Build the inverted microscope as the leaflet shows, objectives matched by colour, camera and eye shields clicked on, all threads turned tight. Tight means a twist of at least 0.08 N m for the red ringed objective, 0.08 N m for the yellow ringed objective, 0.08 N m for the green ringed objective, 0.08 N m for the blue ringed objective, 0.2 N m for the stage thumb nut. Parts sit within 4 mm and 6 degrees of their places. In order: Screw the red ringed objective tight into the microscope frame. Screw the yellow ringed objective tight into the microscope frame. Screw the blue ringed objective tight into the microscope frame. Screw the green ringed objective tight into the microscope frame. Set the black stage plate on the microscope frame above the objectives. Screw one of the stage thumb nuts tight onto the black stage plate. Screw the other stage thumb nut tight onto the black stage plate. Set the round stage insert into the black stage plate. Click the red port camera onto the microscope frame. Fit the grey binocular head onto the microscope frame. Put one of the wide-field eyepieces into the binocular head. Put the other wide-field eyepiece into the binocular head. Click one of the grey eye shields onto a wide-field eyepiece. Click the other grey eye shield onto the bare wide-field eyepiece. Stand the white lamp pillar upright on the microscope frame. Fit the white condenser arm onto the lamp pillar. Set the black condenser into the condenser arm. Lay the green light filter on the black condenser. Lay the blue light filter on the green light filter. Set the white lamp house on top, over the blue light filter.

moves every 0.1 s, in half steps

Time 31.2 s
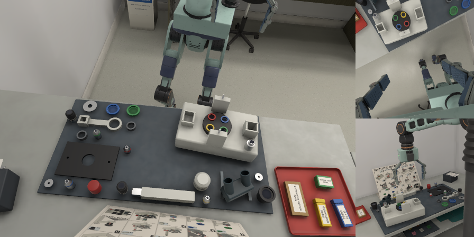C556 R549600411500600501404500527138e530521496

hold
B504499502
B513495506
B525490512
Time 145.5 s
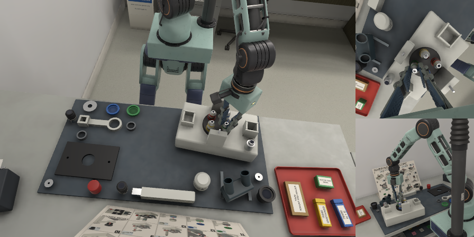C556 R547653355499600500443499582023e527531423

R502500502500608498500
R502500502500608498500
R502500502500608500500
R502500502500584500500
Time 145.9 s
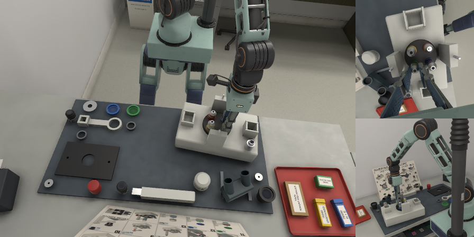C556 R547653355500600500522500597023e532532425

R502500502500540500500
hold
hold
R502500500500498500510
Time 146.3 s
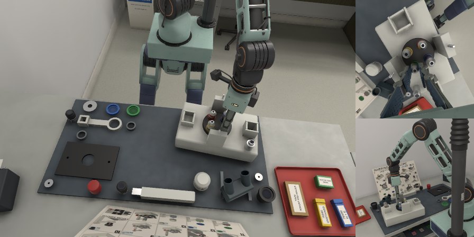C556 R547653355500600500540500592023e533532426

R502500500500498500508
hold
hold
R500500500500492500500
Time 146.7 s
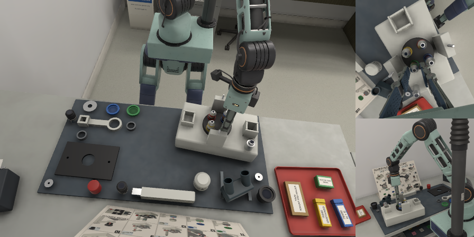C556 R547653355500600500539500592031e533532426

R500500500500454500500
R500500500500412500500
R498498500500394500500
R500498500500390500500
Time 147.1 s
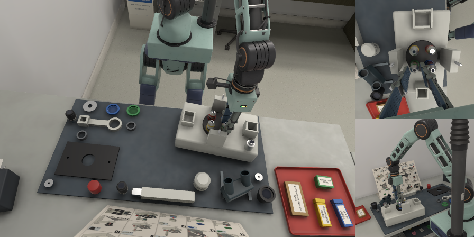C556 R547653355500600500485500599031e529531424

R500500500500390500500
R500500500500390500500
R500500500500392500500
R500500500500392500500
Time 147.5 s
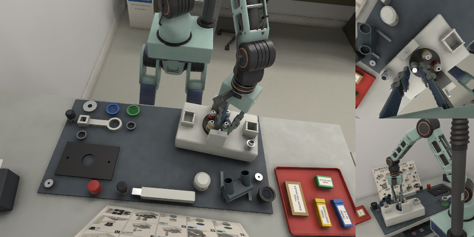C556 R547653355500600500423500564031e524531422

R500500500500390500500
R500500500500390500500
R500500500500392500500
R500500500500390500500
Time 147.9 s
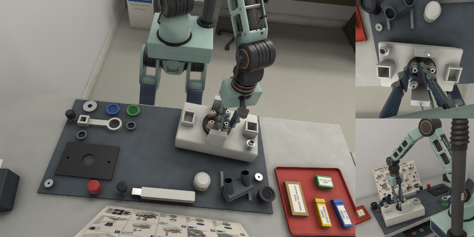C556 R547653355500600501403500475031e520531421

R500500500500392500500
R500500500500390502500e489500493
R500500500500390502500
R500500500500392500500
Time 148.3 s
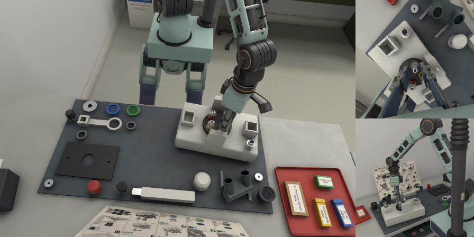C556 R547653355499600501453500412031e517531419

R498500500500390500500
R500500500500392500500
R500500500500390500500
R500500498500390500500
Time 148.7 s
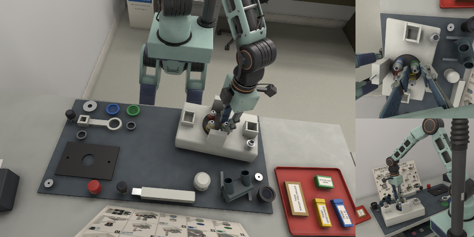C556 R547652355499600500534501406031e512531417

R500500500500390500500
R500500500500390500500
R500500500500392500500
R500500500500400500488
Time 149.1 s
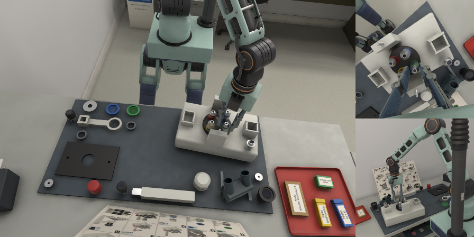C556 R547652355499600500589501453031e507532414

R500500500500438500500
R500500500500478500500
hold
R502500500500508500500
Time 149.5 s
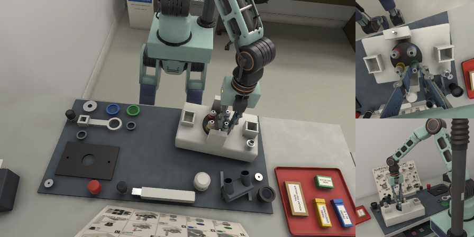C556 R547652355499600500599501490023e505533414

R500500500500546500500
R500502500500588500495
R502502500500608500500
R502502500500610500500
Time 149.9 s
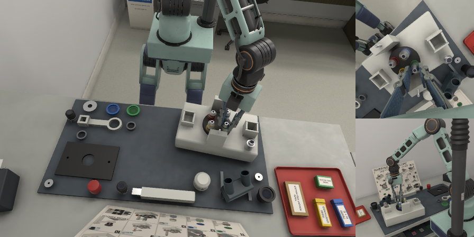C556 R547652355499600500579501439023e508532415

R502502500500608500500
R502502500500606498500
R502502500500610498500
R502502500500612500500
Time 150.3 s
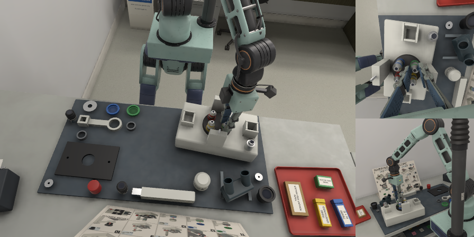C556 R547652355500600501509501400023e513531417

R502502500500610500500
R502502500500608500500
R502502500500608500500
R502502500500610500500e525500512
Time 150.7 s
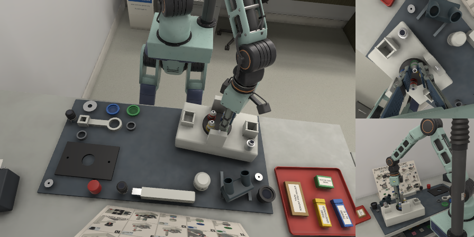C556 R547653355499600501431500427023e517531419

R502502500500608500500
R502502502500610500500
R502502502500610498500
R502502502500608500500
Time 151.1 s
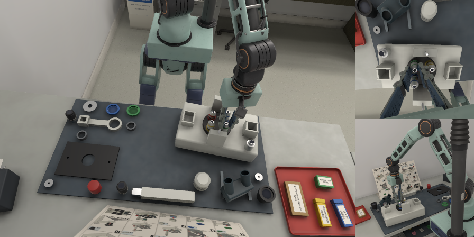C556 R547653355500600501400500502023e522531421

R502502500500608500500
R502500502500608498500
R502500502500610498500
R502502502500610500500
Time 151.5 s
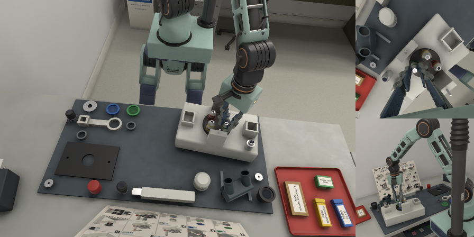C556 R547653355500600501426499567023e526531423

R502502502500610500500
R502502502500610498500
R502502502500608498500
R502500502500602500500
